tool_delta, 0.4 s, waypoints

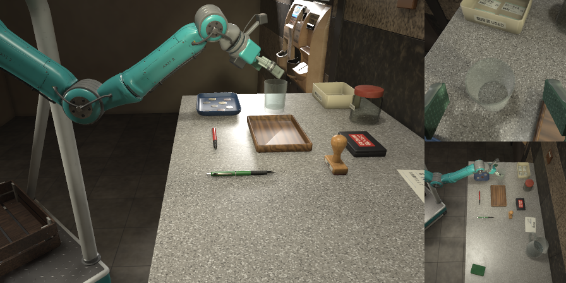R 164 234 996, 72 61 33, 41 1 -91, 96. Camera 360, -1 41 91, 100 2 0

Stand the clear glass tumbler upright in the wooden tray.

R472493558500500499500
